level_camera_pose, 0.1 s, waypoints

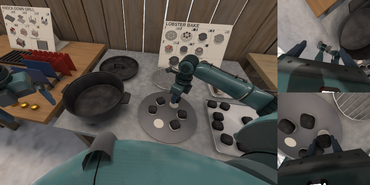R 193 472 372, 1 100 0, 65 0 76, 43. L -348 319 207, 0 100 1, 85 -1 52, 110. Base. Camera 527, 0 75 66, 100 0 0
R548618343501600500565500576043 L413580302500600501585499552110 B500500500

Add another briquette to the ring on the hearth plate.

R548621343501600499565500576033
